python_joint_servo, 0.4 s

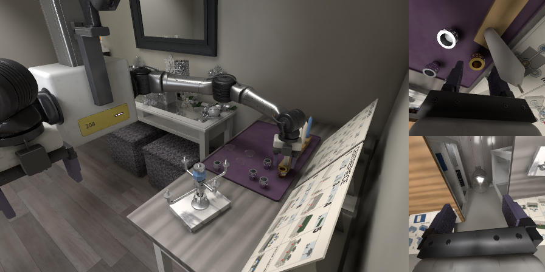R joints 110 57 -87 98 -76 108 -136, 500 -340 332, 0 0 -100, 0 100 0, 94. L joints 88 31 -99 47 -84 81 126, 694 345 77, 0 -1 -100, 94 34 0, 52. Torso joints 357. Base. Camera 905 -400 593, -55 68 -48, 79 62 -2
right.servo_j([1.928, 0.989, -1.523, 1.705, -1.319, 1.884, -2.380])
right.gripper.move(0.094)
left.servo_j([1.535, 0.548, -1.734, 0.828, -1.465, 1.412, 2.197])
left.gripper.move(0.052)
torso.move(0.357)
base.move(0.000, 0.000, 0.000)

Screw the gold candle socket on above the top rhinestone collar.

left.servo_j([1.523, 0.543, -1.734, 0.818, -1.466, 1.402, 2.193])
